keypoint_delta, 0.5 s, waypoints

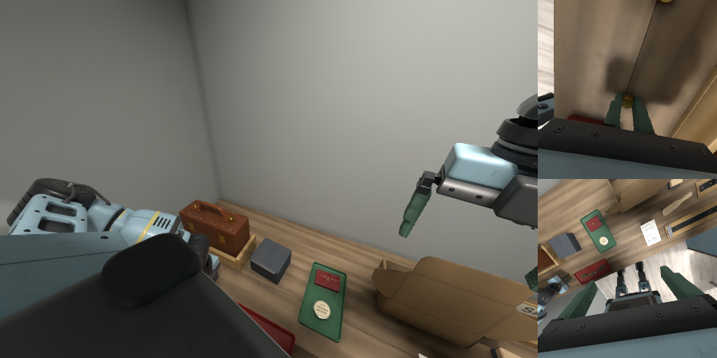R 243 190 146, 0 100 0, 78 0 -62, 110. L -208 646 334, 0 100 0, 36 0 93, 19. Base. Camera 658, 0 51 86, 100 0 0

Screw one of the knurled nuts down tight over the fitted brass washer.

R500500500 L517356546490499484510499517 B500500500
